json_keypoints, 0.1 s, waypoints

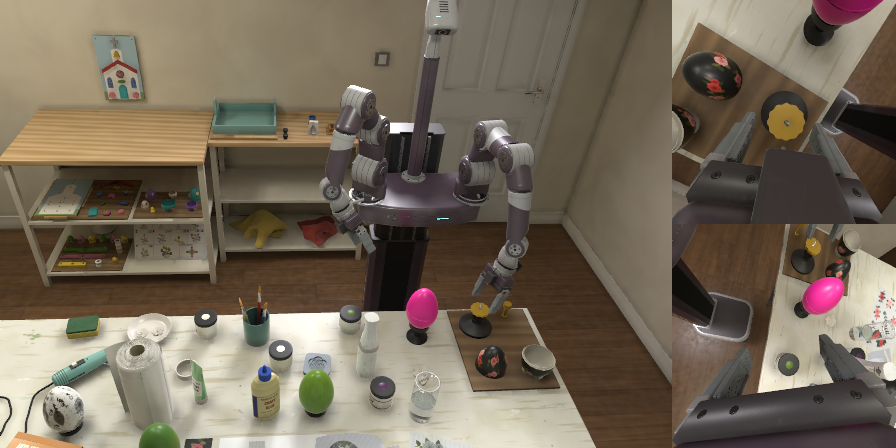R 288 -223 290, 18 51 -84, 87 31 38, 94. L 403 180 139, 12 -29 -95, -94 -35 -1, 80. Base. Camera 1679 -464 1407, -80 8 -59, 7 100 5
{"right": {"points": [266.4, -284.4, 391.2, 238.7, -241.0, 268.7, 338.3, -205.9, 311.6]}, "left": {"points": [389.3, 215.4, 252.6, 356.7, 162.7, 138.4, 449.9, 198.0, 139.0]}, "base": [0.0, 0.0, 0.000]}

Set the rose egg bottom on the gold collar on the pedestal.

{"right": {"points": [265.6, -284.4, 391.4, 237.9, -241.1, 268.9, 337.5, -206.0, 311.9]}, "left": {"points": [402.6, 226.9, 265.4, 369.5, 175.0, 151.0, 463.3, 208.6, 152.0]}, "base": [0.2, 0.4, 0.000]}
